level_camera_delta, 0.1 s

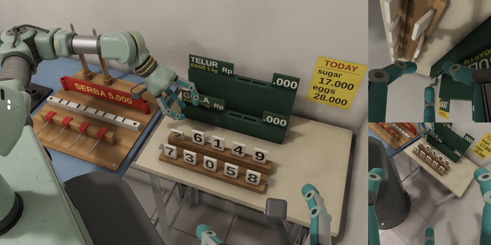R 85 422 176, -9 66 74, 98 21 -7, 142, tips 0 -82 147, 71 41 147, -71 41 147. L -30 689 691, 60 78 -18, -36 46 81, 48, tips 0 32 147, 27 -16 147, -27 -16 147. Base. Camera 836, -4 74 67, 100 5 0

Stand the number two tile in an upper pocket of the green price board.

R500500500 L495496496486482496501t500501500i500500500m500500500 B500500500
